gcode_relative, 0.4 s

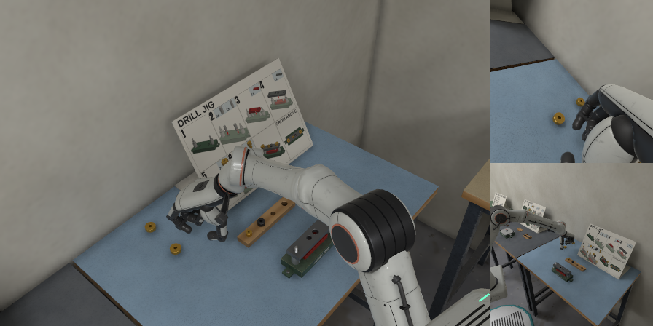R 728 124 63, -2 -1 -100, 77 64 -2, 26, tips 23 34 154, 23 99 156, 9 62 105, -14 57 94, -31 55 84. Base. Camera -98 388 1082, 67 -32 -67, -47 -88 -4

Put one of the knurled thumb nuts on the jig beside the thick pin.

G91 G1 X29.3 Y52.9 Z-36.1 A-0.3 B-0.3 C4.4 S26.1
